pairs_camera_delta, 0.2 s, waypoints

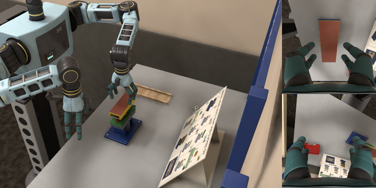R -222 99 1041, -1 78 63, 3 -63 78, 112, tips 19 -66 131, 19 66 131, -19 66 131, -19 -66 131. L -80 12 1298, -1 78 63, 90 28 -33, 70, tips 19 43 131, 19 -43 131, -19 -43 131, -19 43 131. Base. Camera 1035, 1 -78 -63

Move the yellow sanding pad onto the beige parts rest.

R: position x=+0 y=+0 z=+0 thumb thumb_x=+0 thumb_y=+0 thumb_z=+0 index index_x=+0 index_y=+0 index_z=+0 middle middle_x=+0 middle_y=+0 middle_z=+0 ring ring_x=+0 ring_y=+0 ring_z=+0 | L: position x=+0 y=+19 z=+16 grip=-1 thumb thumb_x=+0 thumb_y=+0 thumb_z=+0 index index_x=+0 index_y=+0 index_z=+0 middle middle_x=+0 middle_y=+0 middle_z=+0 ring ring_x=+0 ring_y=+0 ring_z=+0 | base forward=+0 left=+0 turn_left=+0.0
